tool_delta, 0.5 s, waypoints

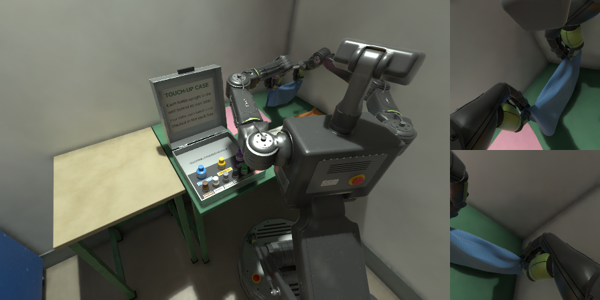R 421 559 1200, 1 99 14, -38 -13 92, 0, tips 16 45 122, 21 58 125, 4 57 125, -12 54 122, -27 56 109. L 265 558 1107, -1 99 12, 15 12 -98, 2, tips 16 -44 122, 21 -58 125, 4 -64 124, -12 -58 121, -27 -60 109. Base. Camera 1497, 0 68 73, 100 1 0

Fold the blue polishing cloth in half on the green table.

R493447494526500498500t500505498i500495498m500499499l500500500 L519551494474500501498t500498499i500505498m500500500r500500500l500500500 B500500500
